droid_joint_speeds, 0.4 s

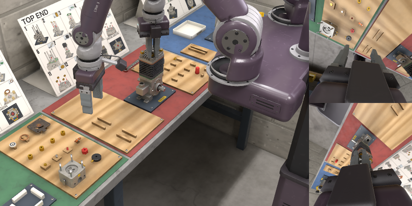R joints -31 31 33 83 -1 33 -106, 417 28 1065, 0 0 -100, 67 74 0, 12. L joints 20 35 26 97 0 22 1, 422 318 1034, 0 0 -100, 34 -94 0, 68. Torso joints 897. Base. Camera -291 1036 1771, 46 -66 -59, -82 -58 2

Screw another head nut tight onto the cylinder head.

[0.01, 0.04, -0.02, -0.04, 0.02, 0.02, 2.08, 1.00, 0.00, 0.00, 0.00, 0.00, 0.00, 0.00, 0.00, 0.28, 0.000, 0.000, 0.000, 0.000]
